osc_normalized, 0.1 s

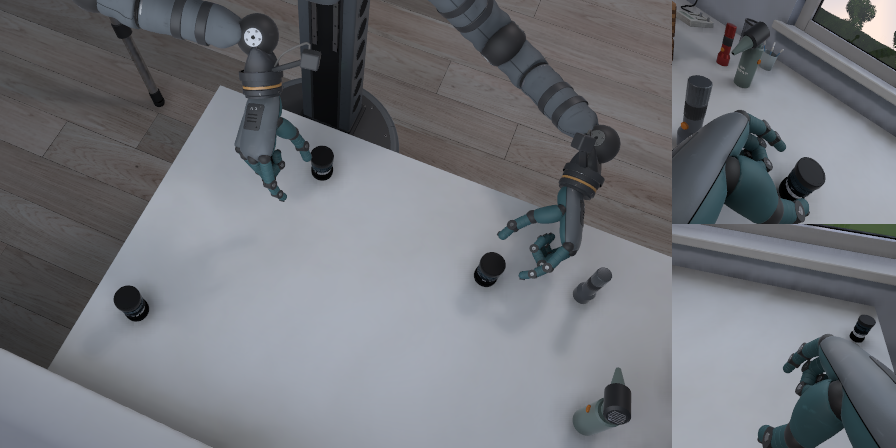R 420 154 129, 4 50 -87, 100 -7 0, 44, tips 15 7 124, 15 87 125, 6 44 75, -10 40 66, -21 39 60. L 375 529 65, 62 -64 -46, -72 -70 0, 39, tips 15 -9 125, 15 -83 125, 6 -43 75, -10 -40 66, -22 -39 59. Camera 873 413 1105, -38 -15 -91, -40 92 1

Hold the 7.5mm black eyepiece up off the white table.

[0.000, 0.000, 0.000, 0.000, 0.000, 0.000, 0.10, 0.000, 0.000, 0.000, 0.000, 0.000, 0.000, 0.000, 0.000, 0.000, 0.000, 0.000, 0.000, 0.000, 0.000, 0.000, 0.027, -0.027, -0.041, 0.000, 0.000, 0.000, 0.28, 0.000, -0.007, 0.000, 0.000, 0.012, 0.000, 0.000, 0.000, 0.000, 0.000, 0.000, 0.000, 0.000, 0.000, 0.000]
